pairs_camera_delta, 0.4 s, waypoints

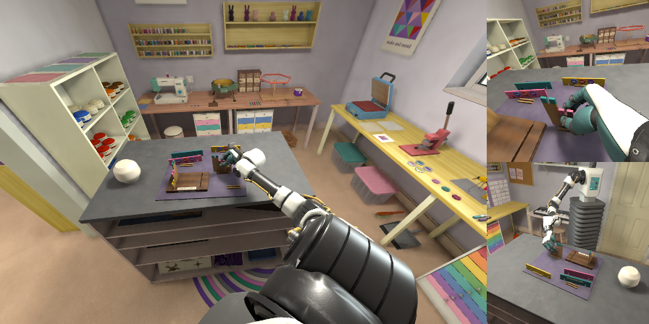R -105 7 880, -71 50 49, 1 -70 72, 0, tips 15 38 124, 24 53 125, 7 53 125, -10 40 63, -21 39 57. Base. Head -49 41. Camera 655, 0 -75 -66

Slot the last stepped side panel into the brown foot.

position x=-11 y=-6 z=-11 rotation rx=-1.0 ry=+11.1 rz=+10.3 grip=+1 thumb thumb_x=+3 thumb_y=+22 thumb_z=-9 index index_x=-3 index_y=-13 index_z=-5 middle middle_x=-1 middle_y=-11 middle_z=-5 ring ring_x=+0 ring_y=+0 ring_z=-4 little little_x=+1 little_y=+0 little_z=-2 | base forward=+0 left=+0 turn_left=+0.0 | head pan=+0.1 tilt=+0.0
